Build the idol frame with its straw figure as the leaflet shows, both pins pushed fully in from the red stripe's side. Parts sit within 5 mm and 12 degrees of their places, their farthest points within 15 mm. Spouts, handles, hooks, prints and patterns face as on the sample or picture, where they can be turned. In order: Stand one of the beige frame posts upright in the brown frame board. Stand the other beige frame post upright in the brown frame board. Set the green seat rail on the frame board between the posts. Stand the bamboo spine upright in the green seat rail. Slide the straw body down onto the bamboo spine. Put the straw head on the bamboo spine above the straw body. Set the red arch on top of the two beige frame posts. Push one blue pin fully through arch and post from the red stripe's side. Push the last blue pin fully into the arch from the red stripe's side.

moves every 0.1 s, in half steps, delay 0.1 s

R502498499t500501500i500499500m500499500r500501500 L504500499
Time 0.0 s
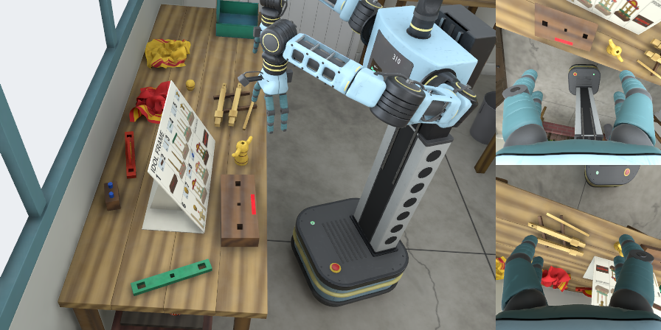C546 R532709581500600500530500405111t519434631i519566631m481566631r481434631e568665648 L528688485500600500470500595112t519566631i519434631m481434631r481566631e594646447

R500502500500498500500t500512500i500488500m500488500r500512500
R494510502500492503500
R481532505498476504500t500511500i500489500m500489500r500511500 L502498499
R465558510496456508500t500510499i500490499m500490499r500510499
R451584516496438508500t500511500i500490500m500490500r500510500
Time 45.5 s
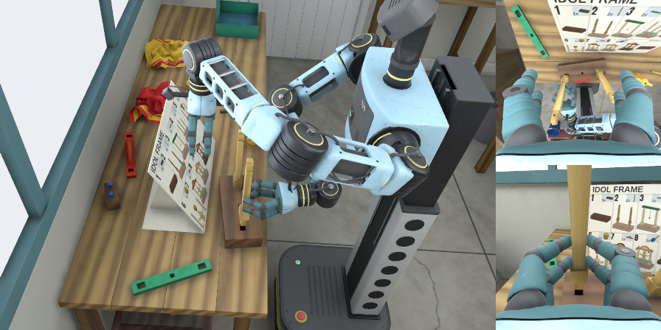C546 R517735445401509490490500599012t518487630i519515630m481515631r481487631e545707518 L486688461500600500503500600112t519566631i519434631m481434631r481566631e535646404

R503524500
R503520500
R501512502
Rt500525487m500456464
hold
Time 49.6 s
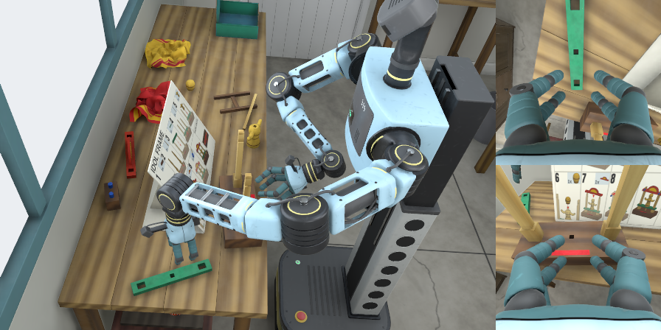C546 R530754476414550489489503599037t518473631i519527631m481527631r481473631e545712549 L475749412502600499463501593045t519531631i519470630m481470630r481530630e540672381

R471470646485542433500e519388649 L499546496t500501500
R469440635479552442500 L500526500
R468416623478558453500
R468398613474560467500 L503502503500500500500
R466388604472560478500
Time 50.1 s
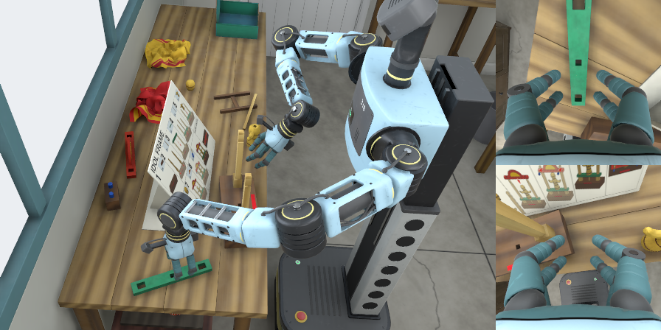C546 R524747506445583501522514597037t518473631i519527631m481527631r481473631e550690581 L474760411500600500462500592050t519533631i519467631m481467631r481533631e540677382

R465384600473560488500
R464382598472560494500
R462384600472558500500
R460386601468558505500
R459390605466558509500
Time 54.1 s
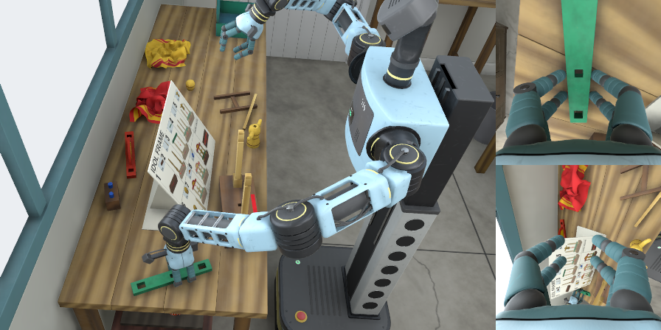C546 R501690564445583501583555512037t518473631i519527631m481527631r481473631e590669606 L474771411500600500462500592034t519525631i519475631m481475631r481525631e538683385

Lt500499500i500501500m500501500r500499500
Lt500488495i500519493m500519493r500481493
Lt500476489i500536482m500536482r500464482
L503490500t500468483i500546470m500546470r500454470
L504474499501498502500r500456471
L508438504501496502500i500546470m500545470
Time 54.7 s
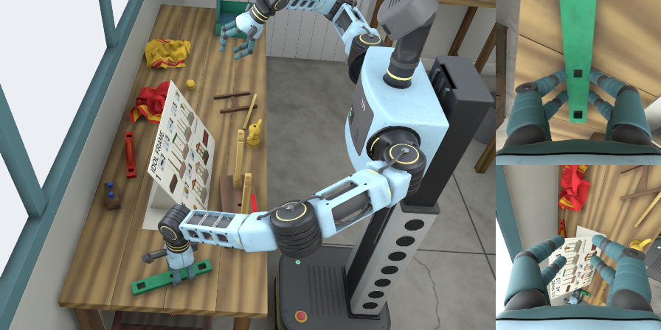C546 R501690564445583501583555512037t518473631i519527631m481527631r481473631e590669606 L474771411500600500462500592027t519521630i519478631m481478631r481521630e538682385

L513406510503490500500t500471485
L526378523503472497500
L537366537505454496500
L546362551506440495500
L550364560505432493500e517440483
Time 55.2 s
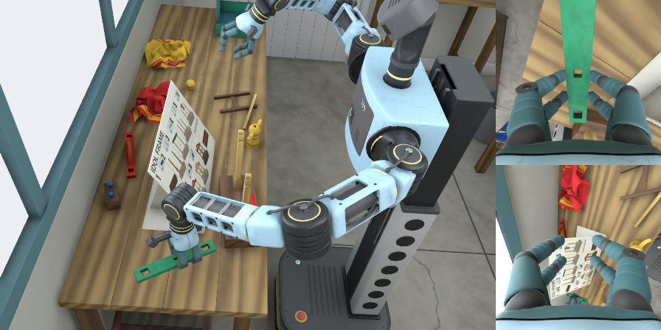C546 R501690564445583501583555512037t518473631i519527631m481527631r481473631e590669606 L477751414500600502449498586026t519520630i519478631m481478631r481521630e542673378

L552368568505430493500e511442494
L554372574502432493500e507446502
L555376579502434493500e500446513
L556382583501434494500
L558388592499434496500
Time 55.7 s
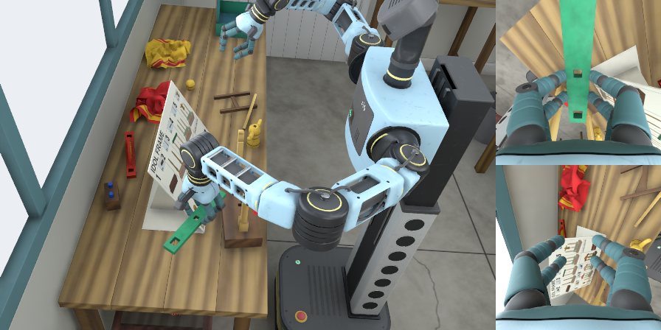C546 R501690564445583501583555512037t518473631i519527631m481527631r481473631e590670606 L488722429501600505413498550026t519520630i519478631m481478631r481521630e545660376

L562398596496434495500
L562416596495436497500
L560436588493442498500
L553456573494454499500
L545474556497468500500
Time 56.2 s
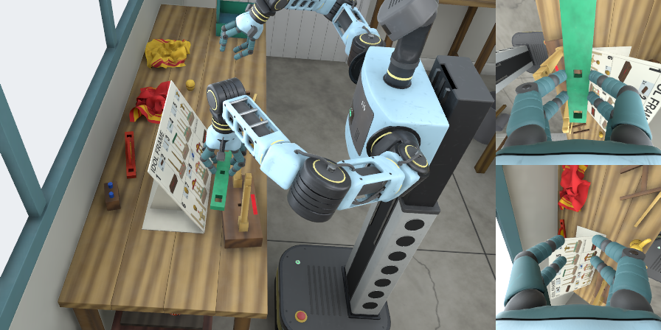C546 R501690564445583501583555512037t518473631i519527631m481527631r481473631e590670606 L501702449500600502400500503026t519520630i519478631m481478631r481521630e543649384

R503498497 L532488536
L519494521500492500500
L509498508500498500500
L505498503
hold
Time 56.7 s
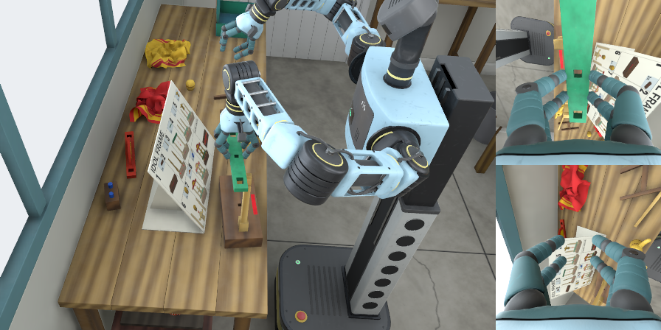C546 R501690564445583501583555512037t518473631i519527631m481527631r481473631e590670606 L507698458500600500401500488026t519520630i519478631m481478631r481521630e542645389

hold
hold
L506502508
L511506520e495494517
L520510541502500499500e488492530
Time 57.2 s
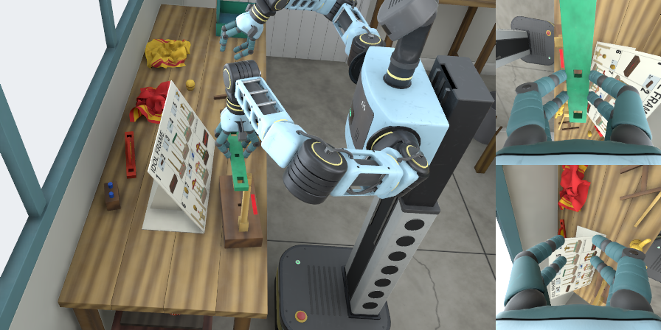C546 R501690564445583501583555512037t518473631i519527631m481527631r481473631e590670606 L507699459500600500401500489026t519520630i519478631m481478631r481521630e542645390

L527514556
L528516560502500496500t500471486i500546469m500546469
L525520554
L516518533
L510514515
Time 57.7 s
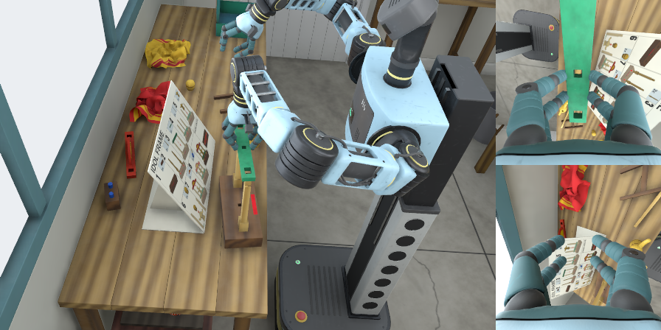C546 R501691565445583501583555512037t518473631i519527631m481527631r481473631e590669606 L512702470502600501401502489026t519520630i519478631m481478631r481521630e538644397

L504510502
L503508497
L503508497
L503508497
hold
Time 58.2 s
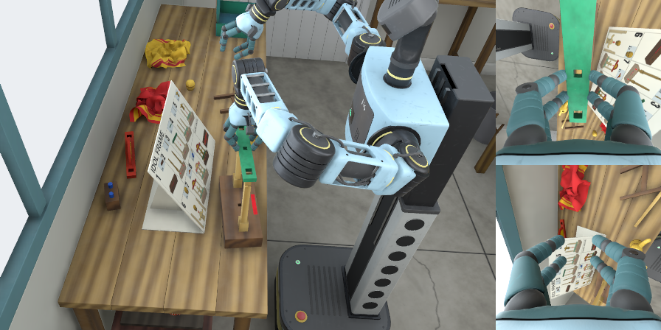C546 R501690564445583501583555512037t518473631i519527631m481527631r481473631e590669606 L512705472502600501401502489026t519520630i519478631m481478631r481521630e537645399

hold
hold
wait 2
L502512499
L502526499
L503536497
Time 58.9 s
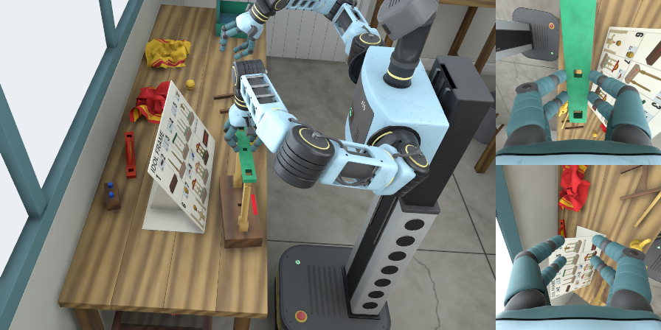C546 R501690564445583501583555512037t518473631i519527631m481527631r481473631e590669606 L512706472502600501401502489026t519520630i519478631m481478631r481521630e537645399

L502536496
L502532496
L503528497
L503534497
L502544499
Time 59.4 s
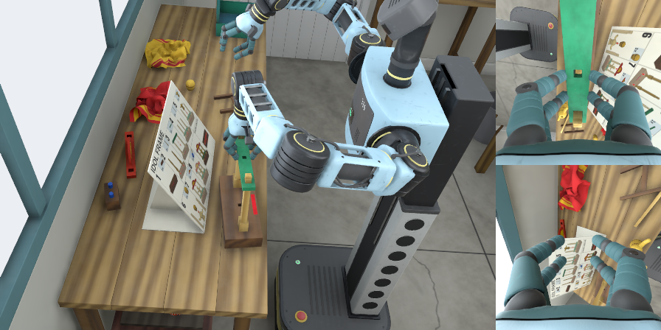C546 R501690564445583501583555512037t518473631i519527631m481527631r481473631e590669606 L512714471502600501401502489026t519520630i519478631m481478631r481521630e536649399

L502566499
L502586499
L502598499t500472486i500546468
L502600499e486540514
L502600499501502502500e487540516
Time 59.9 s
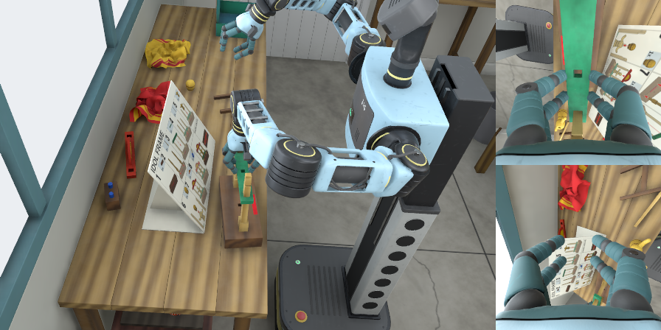C546 R501690564445583501583555512037t518473631i519527631m481527631r481473631e590669606 L512729472502600501401502489026t519520630i519478631m481478631r481521630e533655400

L504598499e488538517
L504582499e490538513
L503560497
L502536499
L502520499
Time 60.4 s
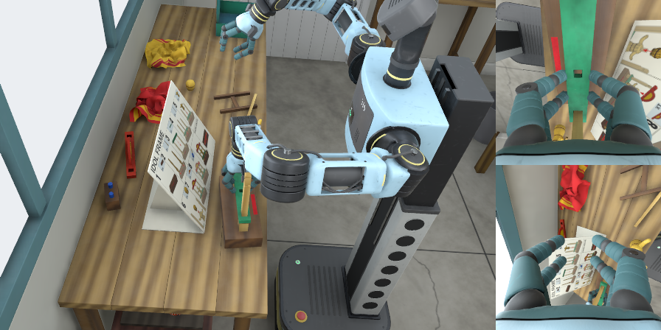C546 R501690564445583501583555512037t518473631i519527631m481527631r481473631e590670606 L512749472502600501401502490026t519520630i519478631m481478631r481521630e531663403

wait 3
L502500499
hold
hold
Lt500472487m500545468
Rt500504500i500497500m500496500r500504500 Lt500476490i500541475m500541475r500462478
R504506502500502500500t500505500i500496500m500495500r500505500 Lt500489497i500519493m500519493r500482494
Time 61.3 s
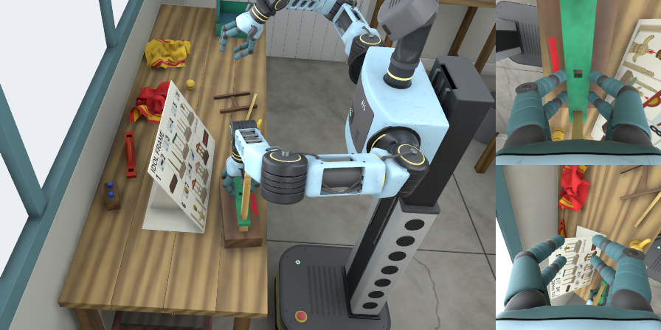C546 R501690564445583501583555512037t518473631i519527631m481527631r481473631e590670606 L512751472502600501401502490026t519521630i519478631m481478631r481521630e531665404

R509514508500504497500i500496500m500495500r500505500 Lt500501500i500499500m500499500r500501500
R519542521501510489500i500498500 Lt500503500i500497500m500497500r500503500
R530572535504518479500t500510497i500486496m500485495r500515495 L502500499t500504500i500496500m500496500r500504500
R539600546503524472500t500501500i500498500m500499500r500501500 Lt500507500i500494500m500494500r500507500
R544618552504526466500i500500501 Lt500507500m500494500r500507500
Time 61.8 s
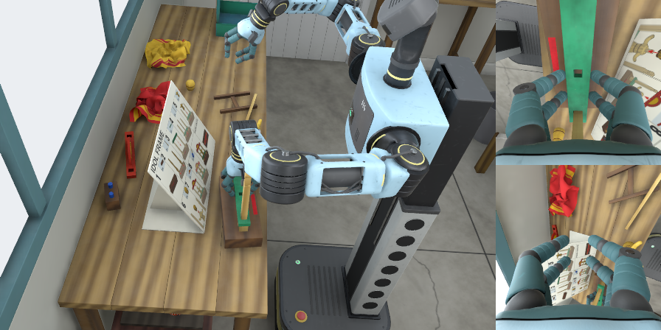C546 R504700569452587506588548506020t518482630i519518629m481517630r481483630e592670606 L512751472502600501401502490034t519525630i519474631m481474631r481525631e531665404

R547626555501526463500m500506502 L502492499t500504501m500496500r500505500
R546630558501526463500 L502480499r500502500
R546630558500524464500t500499500 L500450500
R549630558498522466500 L494418499500504497500
R549624558497520467500 L467408481499520486500
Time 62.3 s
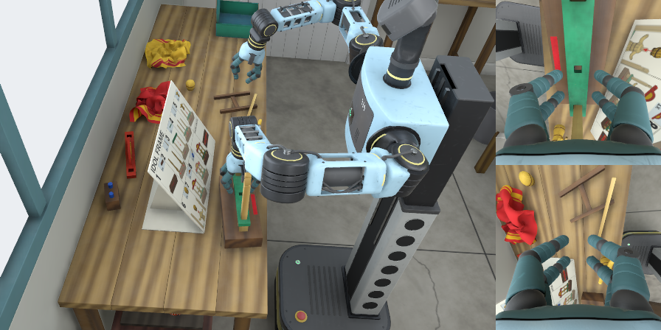C546 R514728582479597513597523489026t518479631i519521631m481521631r481479631e596672606 L512746472501600501401502490044t519530631i519470631m481470631r481530631e531663403

R548618556496518470500 L436418452497538471500
R539604546496514475500 L419440419497536467500
R530590535497510484500 L421458392496520473500
R520566522498506491500 L440470371496496485500
R514546512 L460472358494474499500
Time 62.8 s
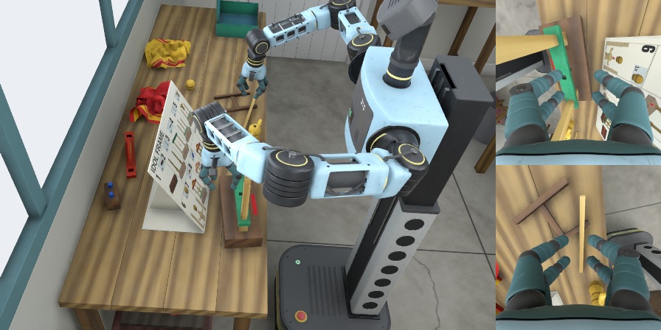C546 R523753593499599510597503477026t518479631i519521631m481521631r481479631e594675606 L498731458520598498402520508044t519530631i519470631m481470631r481530631e532661399

R508524504 L485474350494452512500
R504512499 L504476351495436519500
L523478356496426524500e591482381
L537480360497426525500
L553486365499442521500
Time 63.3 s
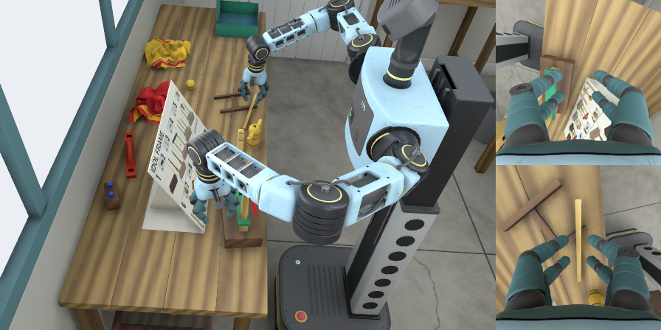C546 R524758594500599510597502476026t518479631i519521631m481521631r481479631e594676606 L497726426509600501406509467044t519530631i519470631m481470631r481530631e545658377

L565494371500466513500
L572506388
L570516411
L555520441
L535516467
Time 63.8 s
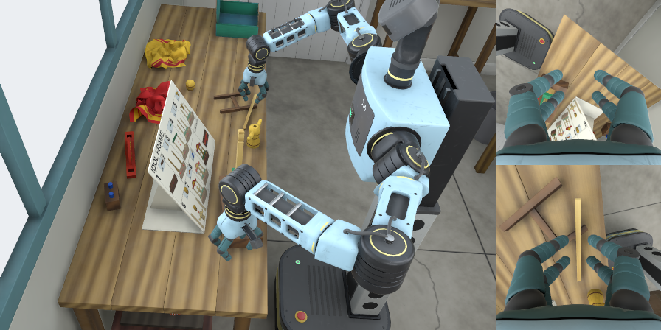C546 R524757594500599510597502476026t518479631i519521631m481521631r481479631e594676606 L510726402500600503414502449044t519530631i519470631m481470631r481530631e570664357

L519510485
hold
L503500497499498498500
hold
hold
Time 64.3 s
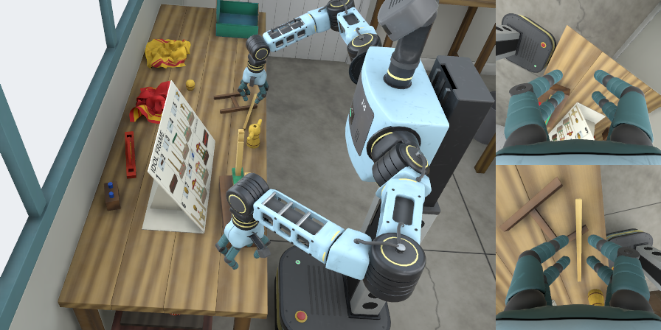C546 R524758594500599510597502476026t518479631i519521631m481521631r481479631e594676606 L513728399501600502414502449044t519530631i519470631m481470631r481530631e576667355

R503506503t500503500i500496500m500497500r500503500
R504514505t500504499i500493498m500493498r500506498
R505530509t500514495i500478491m500478491r500522491
R506544513501498502500t500505498i500491497m500491497r500509497
R504550512t500513495i500480491m500480491r500520491
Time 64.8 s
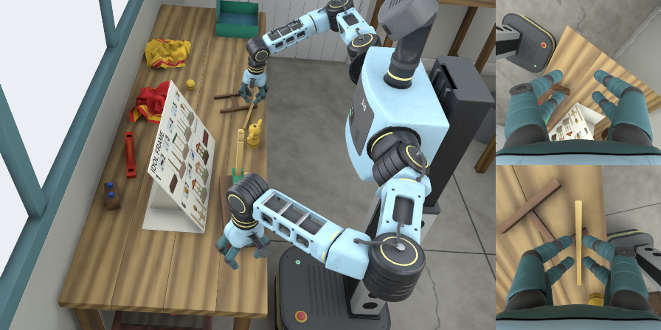C546 R524761595500599510597502476006t518487628i519509628m481509628r481490627e593677606 L513728399501600502414502448044t519530631i519470631m481470631r481530631e575666355

R504544505t500494503i500511504m500510504r500490504
R503532500i500512505r500489505
R503518500
Ri500513505m500508503r500493503
Ri500516507m500503502r500497501
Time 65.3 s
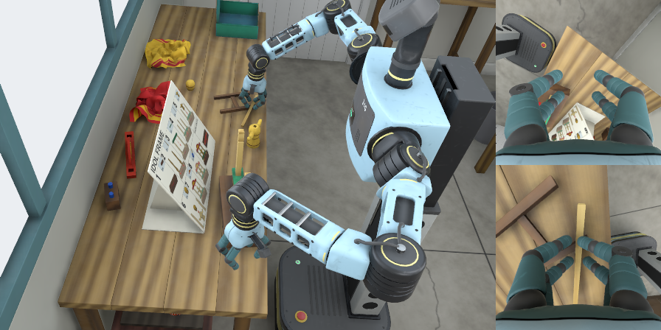C546 R525767596499599511597503477008t518483631i519507626m481515630r481484631e591678606 L513727399501600502414502448044t519530631i519470631m481470631r481530631e575666355

Ri500511504r500499500 L500500503
R500500500i500502501
Rm500500499
Ri500497499m500500499
hold
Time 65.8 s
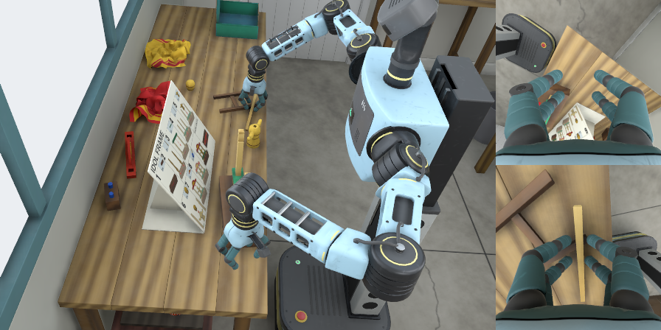C546 R525769596500599511597503477020t518483631i519519632m481518631r481482631e591679606 L513728399501600502414502448044t519530631i519470631m481470631r481530631e576667355

Rt500504500i500493499m500495500r500505500
R500500500m500496500
Rt500504500m500496500r500505500
Rt500504500i500495500m500495500r500505500
R503498500t500504500i500495500r500505500
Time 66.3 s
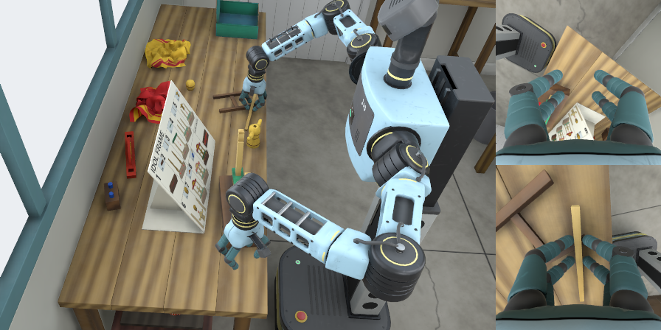C546 R525769596500599511597503477010t518487631i519513631m481514631r481487631e591679606 L513728399501600502414502448044t519530631i519470631m481470631r481530631e576666355

Rt500504500i500495500m500495500r500505500
Rt500503499i500494498m500494498r500506498
Rt500511495i500482491m500482491r500518491
Rt500518489i500471482m500472482r500528482
Rt500520489i500469480m500469480r500531480
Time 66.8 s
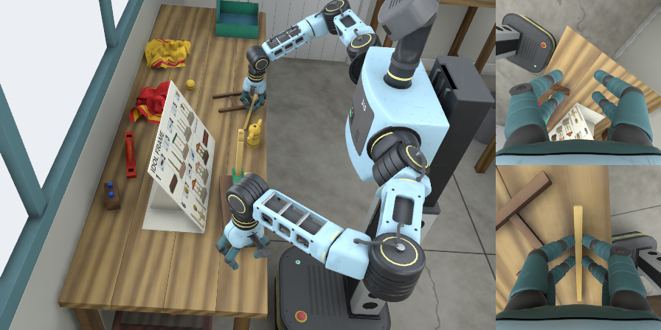C546 R525769596500599511597503477004t518490631i519511631m481511631r481490631e591679606 L513728399501600502414502448044t519530631i519470631m481470631r481530631e576666355

Rt500516491i500474484m500474484r500526484
R502494499t500512494i500479488m500479488r500521488
R502484499
R499458496
R497424487t500513494i500479489
R490398465503496503500
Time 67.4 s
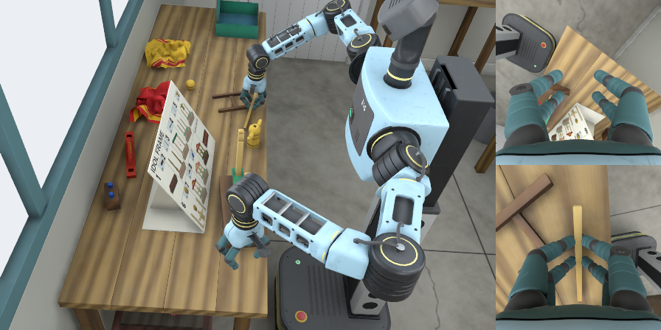C546 R525766596499599511597503477004t518490630i519510630m481510630r481490631e592678606 L513728399501600502414502448044t519530631i519470631m481470631r481530631e576667355

R480386437506488508500t500515493i500476487m500476487r500524486
R472390414509480511500t500517491i500473484m500473484r500527483
R471404403511476514500t500519490i500471482m500470481r500530481
R477428413511476514500
R485454440509482511500
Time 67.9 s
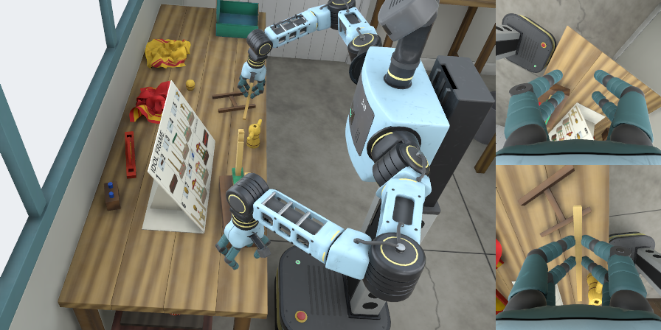C546 R520744583492599515599510487003t518490630i519510630m481510630r481491630e592675606 L513728399501600502414502448044t519530631i519470631m481470631r481530631e575666355

R494476464505488506500
Rt500516492i500474485m500473484r500527484
R501496494t500513494i500479489m500479488r500521488
hold
hold
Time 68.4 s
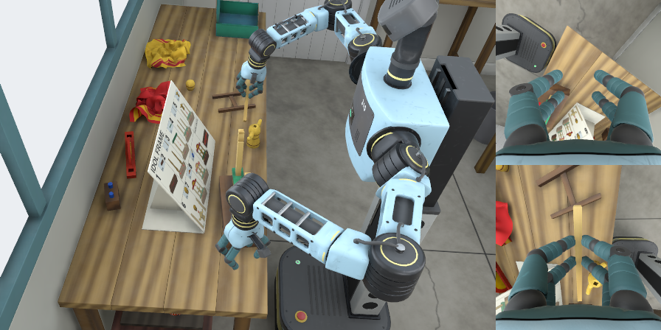C546 R518738575486597519599515496004t518490630i519510630m481510630r481490631e590676606 L513728399501600502414502448044t519530631i519470631m481470631r481530631e576667355

hold
B499501500
B492505500
B480513500
B468522501
B461527501
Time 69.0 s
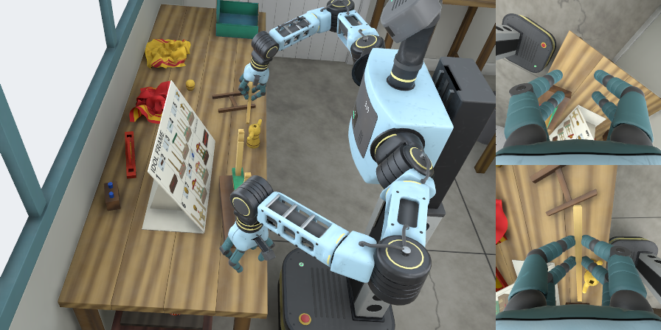C546 R522739572486597518599515496004t518490630i519510630m481510630r481490630e594676603 L518728396502600501414502448044t519530631i519470631m481470631r481530631e580667352

B460527501
B465524501
R494506505500500500500 B476516501
B490507500
hold
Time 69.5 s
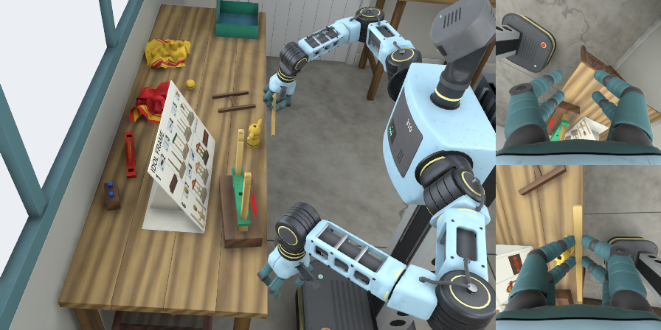C546 R541737557485597519599516497004t518490630i519510630m481510630r481490630e611676589 L537728381501600503415502448044t519530631i519470631m481470631r481530631e598666339

hold
R498500501
hold
hold
hold
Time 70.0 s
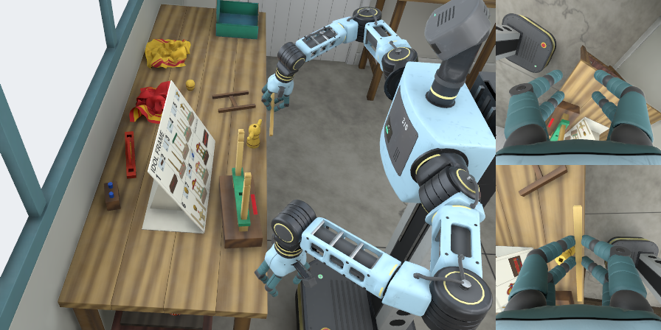C546 R540738558485597519599516497004t518490630i519510630m481510630r481490630e612676589 L536728382501600502415502448044t519530631i519470631m481470631r481530631e598667338

hold
hold
R500496490501498502500
R500492474505492503500
R492482439512478508500
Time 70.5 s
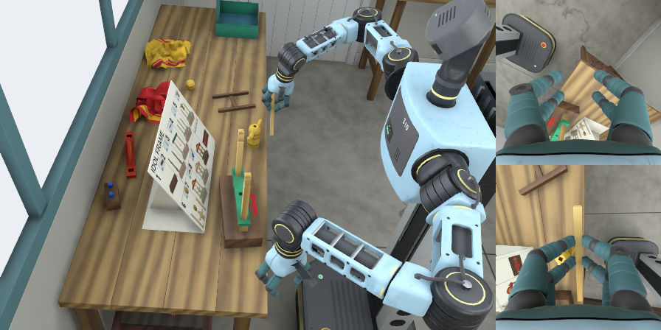C546 R539738557485597519599516497004t518490630i519510630m481510630r481490630e611676589 L536728382501600502415502448044t519530631i519470631m481470631r481530631e598666338

R488472405520464512500
R481460374527450517500t500512495r500522488
R481452359532442521500
R484446352533438525500t500514493i500476486m500475486r500525485
R485444350533438528500t500517492i500473484m500473484r500527483e379522425
